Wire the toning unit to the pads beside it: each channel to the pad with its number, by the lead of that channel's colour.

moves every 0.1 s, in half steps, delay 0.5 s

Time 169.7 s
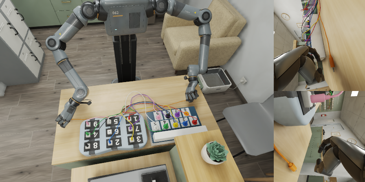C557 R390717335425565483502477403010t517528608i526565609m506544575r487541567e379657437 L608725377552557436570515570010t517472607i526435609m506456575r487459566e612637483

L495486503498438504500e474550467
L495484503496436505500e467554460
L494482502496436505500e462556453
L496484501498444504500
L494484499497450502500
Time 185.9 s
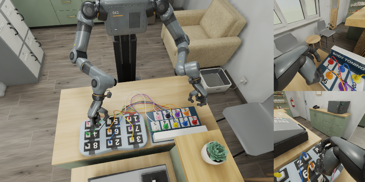C557 R458694323541583462422510438009t518528608i526565609m506544575r487540567e409677430 L593697355476587458407492537009t517472608i526436609m506456575r487460566e588676473

R496502524e488508515 L496502524 B513500500
R495500525 L496498524 B513500499
R495500522 L496500524 B511500499
R498498518 L496500519 B509500500
R498500516 L497500514 B507500500
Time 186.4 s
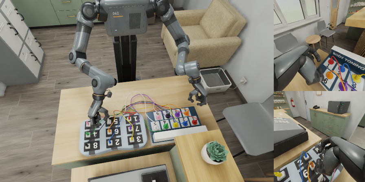C557 R458694324541583462422510438009t518528608i526565609m506544575r487540567e407677429 L593696356476587458407492537009t517472608i526436609m506456575r487460566e589676473

R498500508 L500498507
hold
hold
R499498503
hold
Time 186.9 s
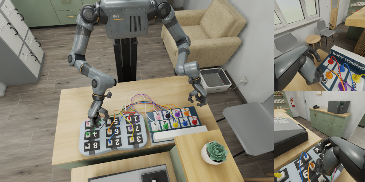C557 R458694323541583462422510438009t518528608i526565609m506544575r487540567e406679427 L593697355476587458407492537009t517472608i526436609m506456575r487460566e590678472

hold
hold
Lt500501501i500498503m500500501
Lt500508509i501489511m500498513
Lt499523515i502473516m500487534
